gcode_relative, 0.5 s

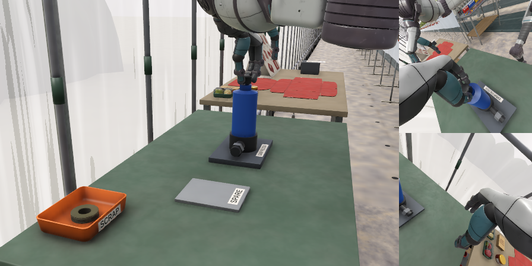R 779 -245 1026, 0 0 -100, 99 17 0, 94, tips 22 0 153, 30 115 155, 5 115 155. L 761 57 995, 0 0 -100, 41 91 -1, 25, tips 23 -34 153, 34 -79 155, 8 -80 154. Base. Camera 556 1124 1171, 29 -91 -31, -95 -31 1

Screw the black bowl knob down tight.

T1 G91 G1 X0.0 Y0.0 Z0.0 A0.0 B0.0 C0.0 S94.4
T2 G91 G1 X0.2 Y0.3 Z-0.3 A-0.1 B-0.6 C36.9 S38.2
T2 M100 (thumb) -0.4 8.4 0.4
T2 M100 (index) -0.6 -10.5 -0.7
T2 M100 (middle) 0.0 -8.5 1.0
